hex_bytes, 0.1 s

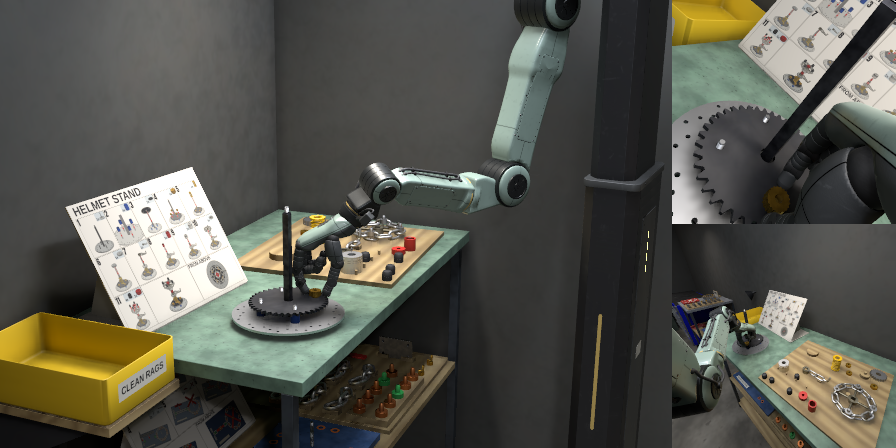R -45 696 1967, -5 100 -7, -98 -4 17, 14, tips 19 33 148, 20 79 150, 8 51 84, -14 49 76. Camera 763, 0 27 96, 100 0 0

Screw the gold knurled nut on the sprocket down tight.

7FE8047FB7F3800827EDB800800800800800800800800800800800800
